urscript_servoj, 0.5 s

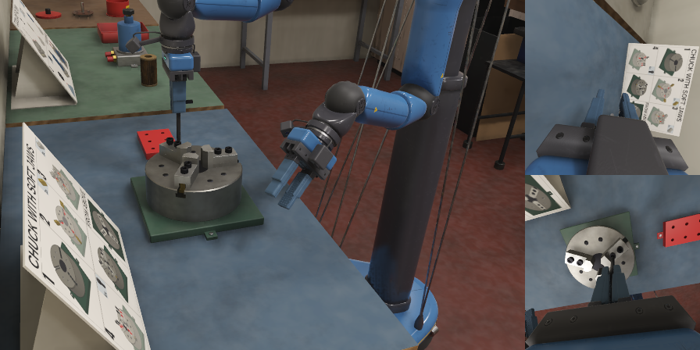R joints -34 58 41 0 -99 -148, 617 145 227, 0 0 -100, 3 -100 0, 7. L joints 30 -9 119 0 -60 69, 480 449 166, 66 39 -64, 70 -1 72, 30. Torso joints 783. Base. Camera 791 1251 685, -28 -83 -49, -96 29 6
servoj([-0.5902, 1.0101, 0.7238, 0.0044, -1.7330, -2.5793]) # right
rq_move(235) # right
servoj([0.5290, -0.1532, 2.0796, 0.0011, -1.0508, 1.2034]) # left
rq_move(174) # left
set_torso([0.783])
set_base([0.000, 0.000, 0.0000])

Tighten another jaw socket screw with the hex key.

servoj([-0.5896, 1.0143, 0.6981, -0.0008, -1.7072, -2.6233]) # right
rq_move(255) # right
set_base([0.000, 0.000, 0.0004])
